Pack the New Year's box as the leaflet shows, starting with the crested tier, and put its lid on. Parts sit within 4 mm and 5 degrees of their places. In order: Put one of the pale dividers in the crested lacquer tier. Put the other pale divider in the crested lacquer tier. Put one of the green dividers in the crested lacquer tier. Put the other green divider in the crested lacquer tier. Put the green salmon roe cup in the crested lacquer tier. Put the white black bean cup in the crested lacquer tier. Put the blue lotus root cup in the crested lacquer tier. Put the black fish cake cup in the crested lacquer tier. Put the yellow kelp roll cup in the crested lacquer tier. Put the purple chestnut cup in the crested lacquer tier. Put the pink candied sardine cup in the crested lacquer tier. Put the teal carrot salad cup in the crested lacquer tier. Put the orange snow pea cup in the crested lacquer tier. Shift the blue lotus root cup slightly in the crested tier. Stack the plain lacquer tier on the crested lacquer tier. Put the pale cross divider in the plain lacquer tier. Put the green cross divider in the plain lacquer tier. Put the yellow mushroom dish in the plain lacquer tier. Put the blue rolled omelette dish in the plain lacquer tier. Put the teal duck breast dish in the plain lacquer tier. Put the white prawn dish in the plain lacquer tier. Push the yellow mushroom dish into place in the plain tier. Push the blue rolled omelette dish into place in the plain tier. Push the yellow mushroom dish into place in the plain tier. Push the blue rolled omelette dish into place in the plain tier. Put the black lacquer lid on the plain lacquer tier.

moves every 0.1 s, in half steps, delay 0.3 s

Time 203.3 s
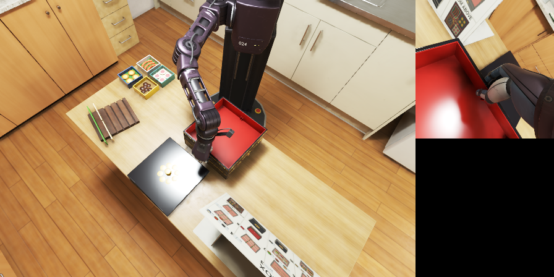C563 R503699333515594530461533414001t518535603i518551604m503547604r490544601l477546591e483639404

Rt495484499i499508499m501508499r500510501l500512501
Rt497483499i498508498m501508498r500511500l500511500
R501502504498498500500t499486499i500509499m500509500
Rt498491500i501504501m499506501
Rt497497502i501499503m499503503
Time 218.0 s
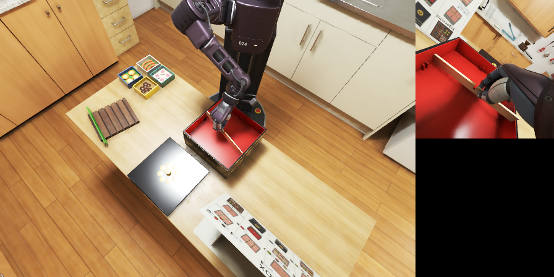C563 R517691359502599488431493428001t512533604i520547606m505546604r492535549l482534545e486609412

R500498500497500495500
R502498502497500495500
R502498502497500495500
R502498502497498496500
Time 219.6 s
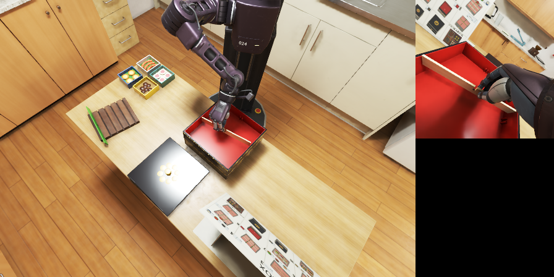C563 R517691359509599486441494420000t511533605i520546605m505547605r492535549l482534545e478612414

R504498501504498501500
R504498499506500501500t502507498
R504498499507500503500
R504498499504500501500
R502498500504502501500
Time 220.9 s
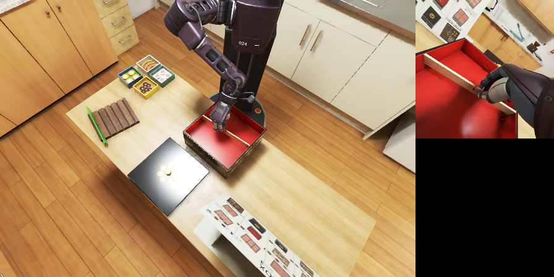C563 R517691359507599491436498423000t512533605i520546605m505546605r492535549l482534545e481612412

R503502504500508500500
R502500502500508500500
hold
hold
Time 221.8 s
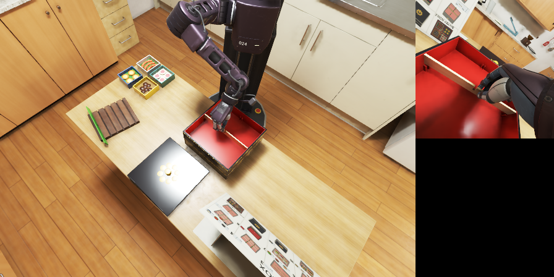C563 R518691359506599490429497430000t512533605i520546605m505546605r492535549l482534545e483613411

R502506502
hold
hold
R502508502
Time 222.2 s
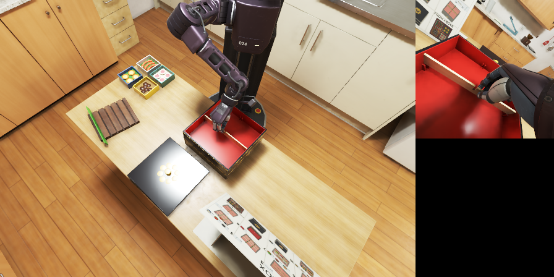C563 R517693359506599490428498430000t512533605i520546605m505546605r492535549l482534545e483614411

R502516502
R502518502500500502500
R504516501e511506494
R504510501
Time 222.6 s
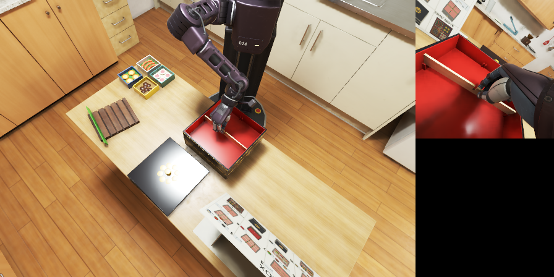C563 R517694359506599490428498430000t512533605i520546605m505546605r492535549l482534545e483615410

hold
hold
Rt500503499i500499500m500498499
Rt499500500i500499500m500499500
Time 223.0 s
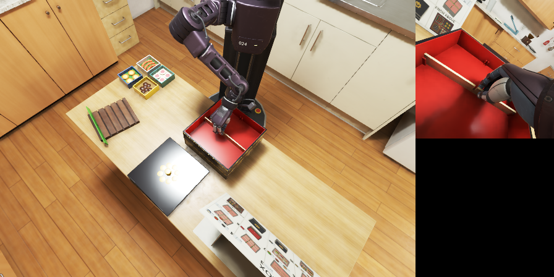C563 R518697359506599490428497430000t512533605i520546605m505546605r492535549l482534545e484616409

Rt500498500i500502500m500502500
Rt500496500i500504500m500504500
Rt501491500i500509500m500509500r500500501l500500501
Rt501493500i500507500m500506500l500499503
Rr500500502
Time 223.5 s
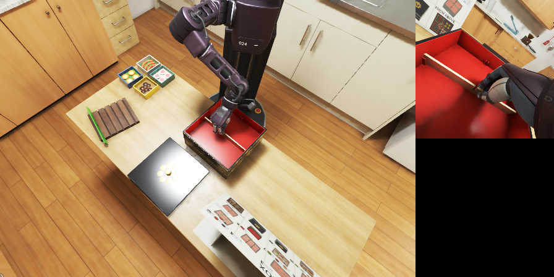C563 R518697359506599490428497430003t512531605i520547606m505548605r492535549l482534545e484616409

Ri500501500l500499503
Rr500500502
hold
R502490502r500500502l501500501
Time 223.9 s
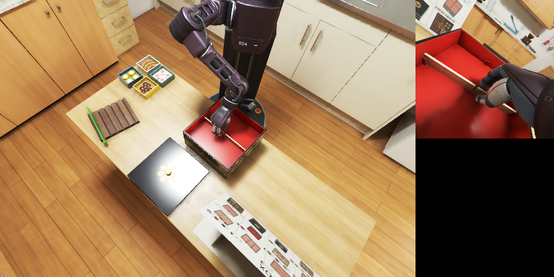C563 R518697359506599490428497430017t513524605i520554605m505554605r492535552l482533549e484616409

R502472502
R502450502r500500502
R502432502
R500430502r500499501e495458526
R500442502
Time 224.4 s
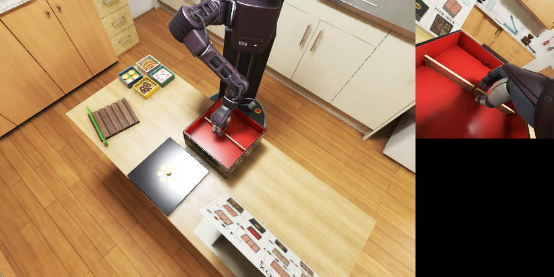C563 R518694359506599490428497430017t513524605i520554606m505554605r492535554l482533550e484613411

R502462502r500499501
R502482502
hold
hold
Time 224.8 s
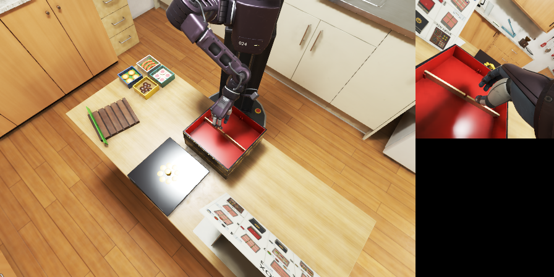C563 R517681359506599490428497430017t513524605i520554606m505554605r492534555l482533550e483606415

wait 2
B500499499
B500493490
B500481474
B500468456
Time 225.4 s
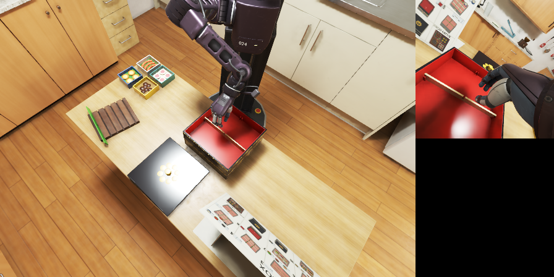C563 R517680359506599490428497430017t513524605i520554606m505554605r492534555l482533550e482606416

R491500504 B499459444
B499455439
B499456440
B499462448
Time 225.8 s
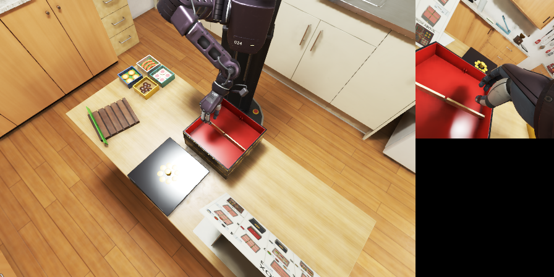C563 R496680365504599490422497437017t513524605i520554606m505554605r492534555l482533550e462606427

B499472460
B500485478
hold
hold
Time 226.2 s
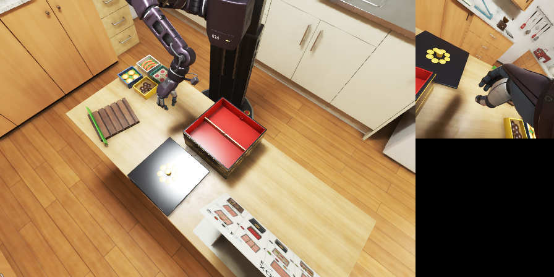C563 R458680382503599489413497452017t513524605i520554606m505554605r492534556l482533550e438606446

hold
hold
hold
hold
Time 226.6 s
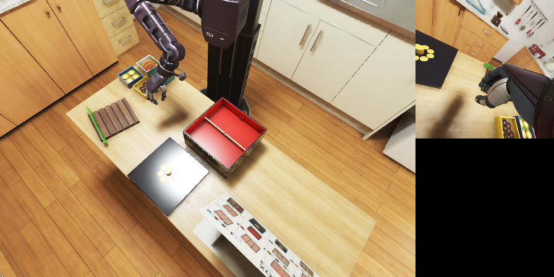C563 R455680383502599489411497454017t513524605i520554606m505554605r492534556l482533550e437606447

hold
hold
R484502499
R461506498500498502500
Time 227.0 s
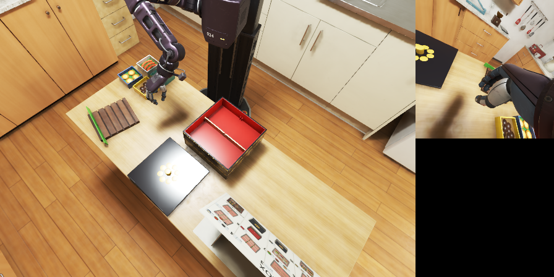C563 R454680384503599489411497454017t513524605i520554606m505554605r492534556l482533550e437606448

R436512497503496504500
R420514496503496504500
R407516495503496504500
R400518492501496504500e453538530
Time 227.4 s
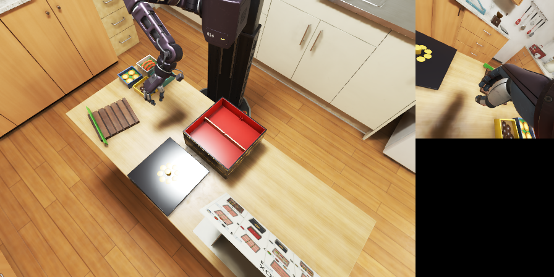C563 R448681383502599489412497453017t513524605i520554606m505554605r492534556l482533550e433608450

R398518492501496506500e451552529
R396518493503496505500e453558530
R397518495503496505500e459560527
R396518493501496506500e468552523
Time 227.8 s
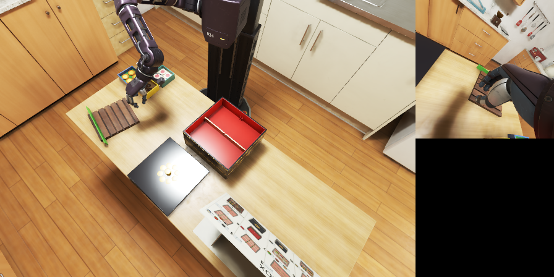C563 R428685382500600491414496450017t513524605i520554606m505554605r492534556l482533550e423616456

R398518492501496506500e475552517
R401518494501496506500e484544510
R401520494501496504500e490538502
R409522492501494504500e498530492
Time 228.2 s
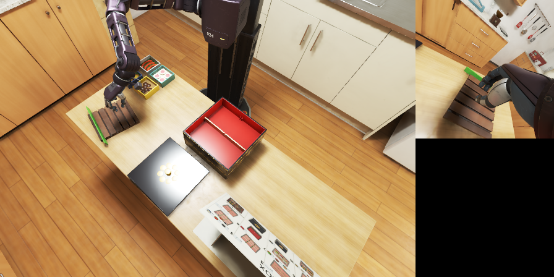C563 R406689380497600494415494447017t513524605i520554606m505554605r492534556l482533550e416627460

R419530494501496504500
R431536494501496506500
R456538495
R477534497
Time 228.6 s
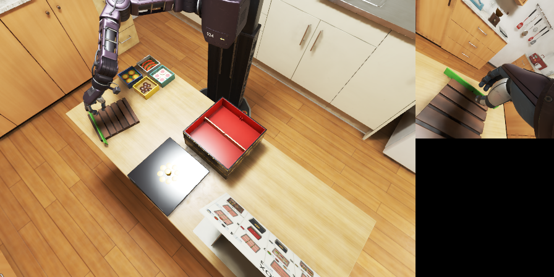C563 R385694379495600495417493444017t513524605i520554606m505554605r492534556l482533550e415635459

R493518497
hold
R504498499
hold
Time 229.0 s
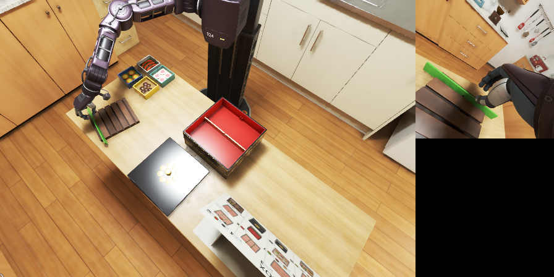C563 R376702378493600496418492443017t513524605i520554606m505554605r492534556l482533550e416641456

hold
R502512502
R502524502
R502536502
R502540502
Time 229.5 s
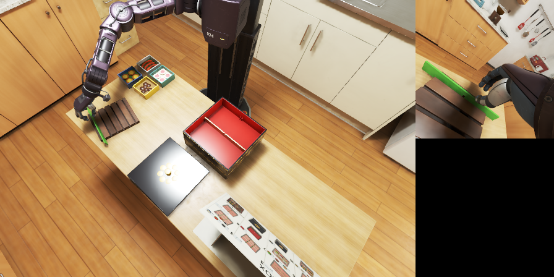C563 R376703378493600495418491443017t513524605i520554606m505554605r492534556l482533550e416642456

R500536502
R502528502498500500500
R502516502
hold
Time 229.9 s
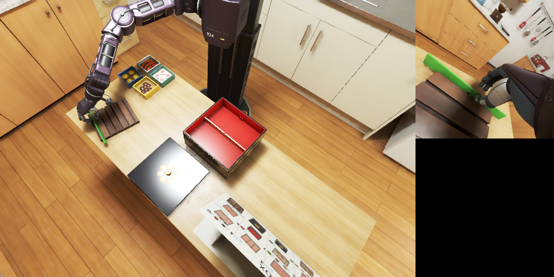C563 R376710378493600496418492443017t513524605i520554606m505554605r492534556l482533550e417646455

hold
hold
Rt500506500i500494500m500495500
hold
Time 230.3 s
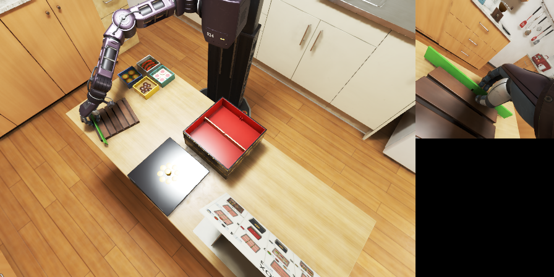C563 R376712378493600495418491443017t513524605i520554606m505554605r492534556l482533550e417648455

Ri500494500m500495500
Rt500506500i499494500m500495500
Rt500506500i500494500m500495500
Rt500506500i500494500m500495500
R502490500t500503499i500497499m500499500
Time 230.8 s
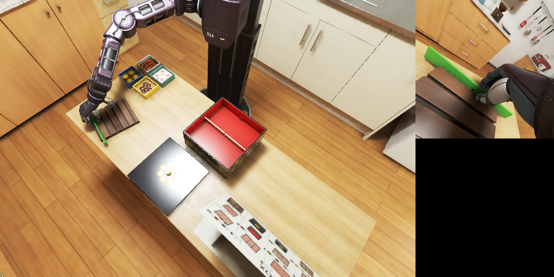C563 R376713378493600495418491443007t513529605i520548606m505549605r492534556l482533550e417648455

R502470500t500508497i498496498m500498498r500500499l500500499
R512444500500498500500t500509496r500500497l500500498e494462511
R528424498500492500500t501510497i499499499e491444518
R554424493500484500500t502509497m500498499l500500498
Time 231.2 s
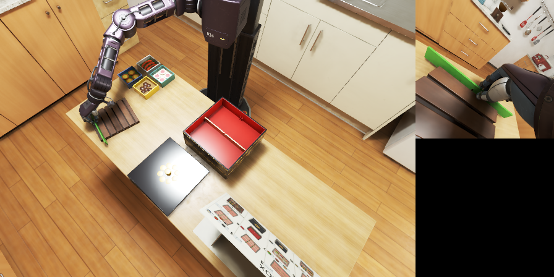C563 R376711378493600495418491443001t513530606i520544606m505545606r492534556l482533550e417646455

R583436487500474500500r500500498l500500498
R601452483500468500500
R609460482500466500500
R611466481500466500500t503508498m499497499r500501498l500501499e505470503
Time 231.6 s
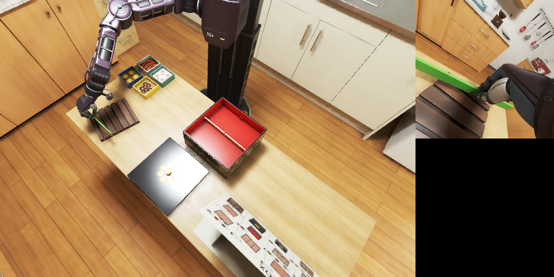C563 R384697376493600494423491437000t511531605i519542606m506546605r492534553l482533547e415636459

R612466481500466500500e509470494
R612468481500466500500e512474489
R612468481500464500500e514478487
R611468481502464498500e517478482
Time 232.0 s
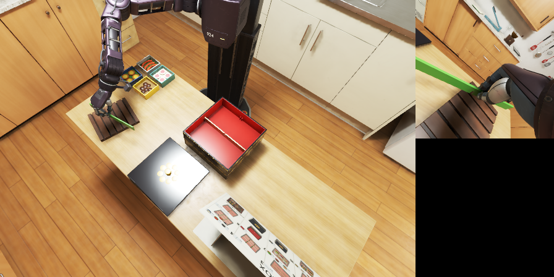C563 R406690373494600492441490420000t512531605i519542606m505545605r492534550l482533546e416629460

R611466481502466498500
R611468481500466500500
R611468481500466500500
R612468481500464500500e530478469
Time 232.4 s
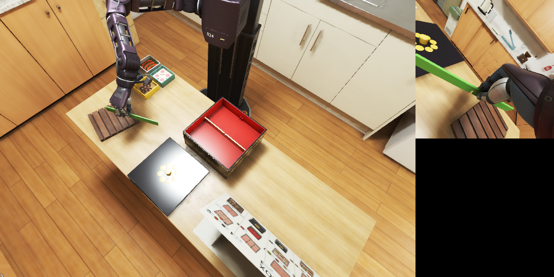C563 R429683369497600492462491408000t512531605i519542606m505545605r492535550l482534546e419624457

R611468481500466500500e534478466
R611468481500466498500e536482466
R612466481500464498500
R612466481500464500500
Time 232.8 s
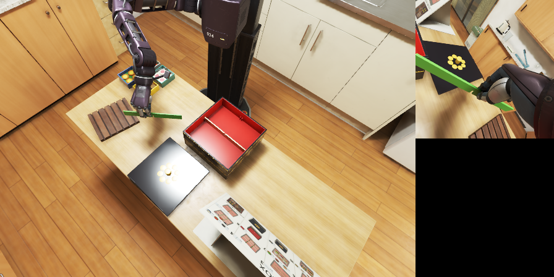C563 R451676365498600491486491401000t512531605i519542606m505545605r492535550l482534546e425620450

R611468481500466500500
R611468481500466500500
R611468481500466500500t504509497i501500499l500501499e555496458
R611472481500466500500e559498459
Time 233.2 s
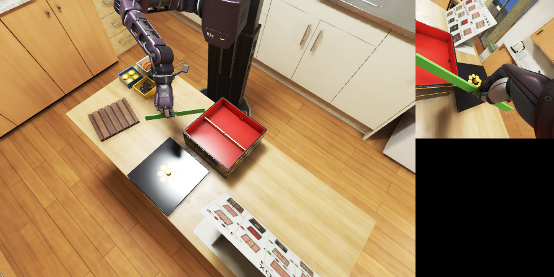C563 R474670361501600491512491401000t512531605i519542606m505545605r492535550l482534546e434618442

R611478481498466498500e561506459
R603498483500468498500e559518459
R591522483500472500500
R571546487500478500500
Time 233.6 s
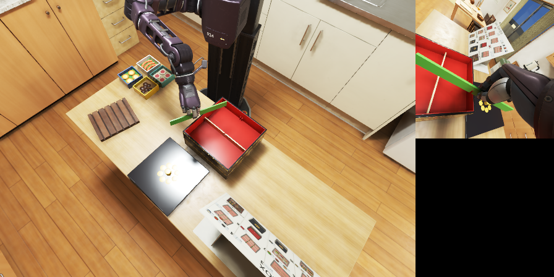C563 R497664357503600492535491407000t513531605i520542606m505545605r492535550l482534545e446618434

R547562492498486498500
R526566497498492498500
R510558500e500542490
R505540503e496538493
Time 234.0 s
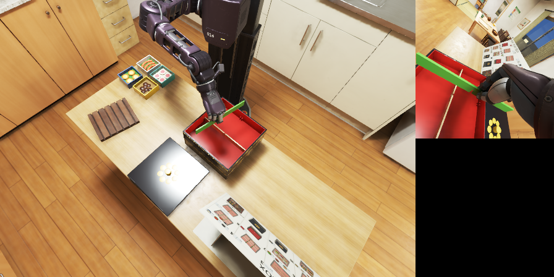C563 R514670354505600493552491415000t513531605i520543606m505545605r492535550l482535545e456626427

Re497520496
hold
hold
hold
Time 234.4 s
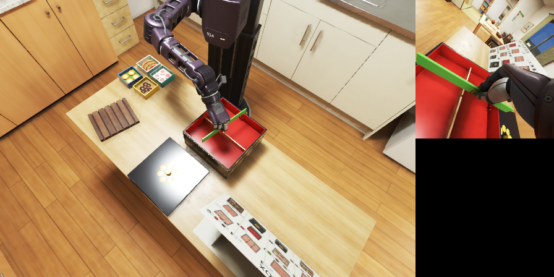C563 R517680354506600492554491416000t513531605i520543606m505545605r492535550l482535545e456633425

R502504500502504500500
R502508498502508500500e504510497
R504508497502512500500e504514497
R504508499502512498500e503516495
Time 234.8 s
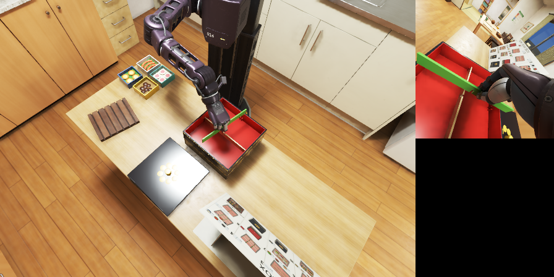C563 R517680354506600492554491416000t513531605i520543606m505545605r492535550l482535545e456633425

R504510499504512497500e504512497
R504512499504508497500e505518495
R504520499502496500500e500532498
R504524497500484500500
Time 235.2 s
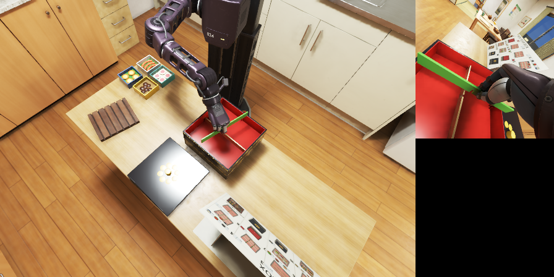C563 R517682353506600494547492412000t513531605i520543606m505545605r492535550l482535545e456636425

R502526498500474500500t501508498i499499499m500497498
R504522499500472500500
R504518499500476500500
R504512499500484500500
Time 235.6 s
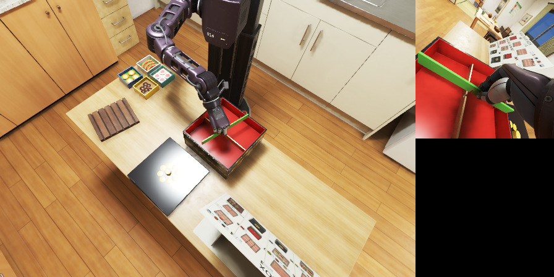C563 R517687353507600496551493414000t513531605i520543606m505545605r492535550l482535545e457642424

R502506500500492500500
hold
R502498502
hold
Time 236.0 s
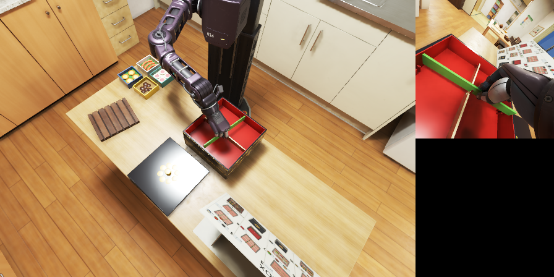C563 R518690353508600497563493423000t513531605i520543606m505544604r492535550l482535545e458646423

hold
R502498502502498500500
R502498502504498499500
R502498502506500499500i500500499m500499500
